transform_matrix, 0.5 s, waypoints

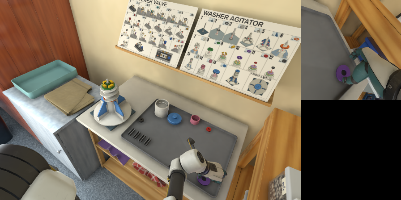R 286 -670 45, 1 -9 -100, 13 -99 9, 74, tips 15 2 124, 24 91 125, 7 92 125, -10 40 67, -21 39 60. Base. Camera -60 -397 820, 73 3 -68, 8 -100 3
matrix: 0.991 0.132 0.012 0.286 0.132 -0.987 -0.089 -0.670 0.000 0.090 -0.996 0.045; gripper: 0.074; thumb: 0.015 0.002 0.124; index: 0.024 0.091 0.125; middle: 0.007 0.092 0.125; ring: -0.010 0.040 0.067; little: -0.021 0.039 0.060
base: 0.000 0.000 0.000

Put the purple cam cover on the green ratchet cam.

matrix: 0.986 0.167 -0.005 0.284 0.167 -0.986 -0.004 -0.656 -0.006 0.003 -1.000 0.045; middle: 0.007 0.091 0.125; little: -0.021 0.040 0.059
base: 0.000 0.000 -0.001
